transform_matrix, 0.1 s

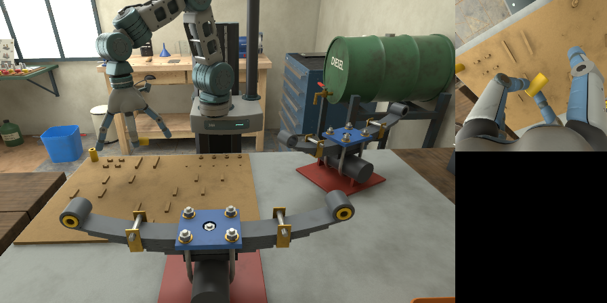R 459 -232 135, 3 5 -100, 94 32 5, 16, tips 0 -16 156, 97 0 155, 0 18 157, -100 0 155. Base. Camera 1216 36 487, -89 1 -46, 2 100 -2
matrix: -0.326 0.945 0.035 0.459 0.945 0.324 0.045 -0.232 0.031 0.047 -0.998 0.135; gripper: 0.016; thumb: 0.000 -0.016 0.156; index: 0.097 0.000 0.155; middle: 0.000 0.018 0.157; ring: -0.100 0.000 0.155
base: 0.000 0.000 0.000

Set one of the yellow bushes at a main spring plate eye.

matrix: -0.233 0.972 0.035 0.459 0.971 0.231 0.066 -0.177 0.056 0.050 -0.997 0.147; gripper: 0.001; thumb: 0.000 0.013 0.135; index: 0.098 0.000 0.155; middle: 0.000 -0.027 0.118
